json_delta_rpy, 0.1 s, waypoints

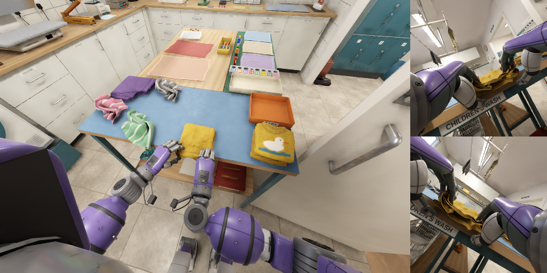R 375 72 2, 77 3 -64, 64 2 77, 34, tips 15 23 124, 21 71 125, 4 71 126, -12 70 122. L 376 179 2, 67 -41 -62, -62 15 -77, 34, tips 15 -22 124, 21 -71 125, 4 -72 125, -12 -72 122. Base. Camera 120 16 502, 58 13 -80, 21 -98 0

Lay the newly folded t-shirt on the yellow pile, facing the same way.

{"right": {"position": {"x": 2.6, "y": 0.5, "z": 2.8}, "rotation": {"roll": -0.1, "pitch": 0.4, "yaw": 0.1}, "grip": 0.24, "thumb": {"thumb_x": 0.0, "thumb_y": 5.2, "thumb_z": 0.0}, "index": {"index_x": 0.0, "index_y": -5.9, "index_z": 0.0}, "middle": {"middle_x": 0.0, "middle_y": -6.9, "middle_z": 0.0}, "ring": {"ring_x": 0.0, "ring_y": -7.4, "ring_z": 0.0}}, "left": {"position": {"x": 2.3, "y": -0.9, "z": 3.0}, "rotation": {"roll": 0.0, "pitch": 0.3, "yaw": 0.1}, "grip": 0.26, "thumb": {"thumb_x": 0.0, "thumb_y": -4.0, "thumb_z": 0.0}, "index": {"index_x": 0.0, "index_y": 6.1, "index_z": 0.0}, "middle": {"middle_x": 0.0, "middle_y": 6.1, "middle_z": -0.1}, "ring": {"ring_x": 0.0, "ring_y": 6.2, "ring_z": 0.0}}, "base": {"forward": 0.9, "left": 0.1, "turn_left": 0.0}}
